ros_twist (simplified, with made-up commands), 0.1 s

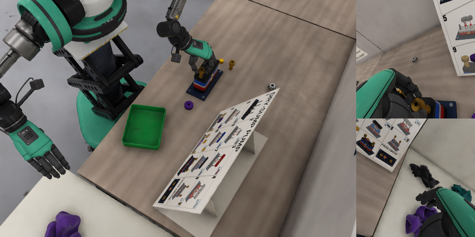R 461 -480 207, 0 0 -100, 100 0 0, 96, tips 15 -12 123, 21 106 124, 4 106 125, -13 107 122, -28 104 102. L 536 96 133, 5 6 -100, -72 -69 -8, 22, tips 17 -28 124, 22 -64 126, 3 -66 126, -13 -60 121, -28 -61 110. Base. Camera 953 -508 997, -34 39 -86, 74 67 1

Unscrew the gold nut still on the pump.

right_twist: {linear: {x: 0.000, y: 0.000, z: 0.000}, angular: {x: 0.00, y: 0.00, z: 0.00}}
right_gripper: {position: 0.096}
right_thumb: {thumb_x: 0.000, thumb_y: 0.000, thumb_z: 0.000}
right_index: {index_x: 0.000, index_y: 0.000, index_z: 0.000}
right_middle: {middle_x: 0.000, middle_y: 0.000, middle_z: 0.000}
right_ring: {ring_x: 0.000, ring_y: 0.000, ring_z: 0.000}
right_little: {little_x: 0.000, little_y: 0.000, little_z: 0.000}
left_twist: {linear: {x: -0.003, y: -0.006, z: -0.004}, angular: {x: -0.02, y: 0.00, z: -2.12}}
left_gripper: {position: 0.025}
left_thumb: {thumb_x: 0.000, thumb_y: 0.000, thumb_z: 0.000}
left_index: {index_x: 0.000, index_y: 0.000, index_z: 0.000}
left_middle: {middle_x: 0.000, middle_y: 0.000, middle_z: 0.000}
left_ring: {ring_x: 0.000, ring_y: 0.000, ring_z: 0.000}
left_little: {little_x: 0.000, little_y: 0.000, little_z: 0.000}
cmd_vel: {linear: {x: 0.000, y: 0.000}, angular: {z: 0.00}}
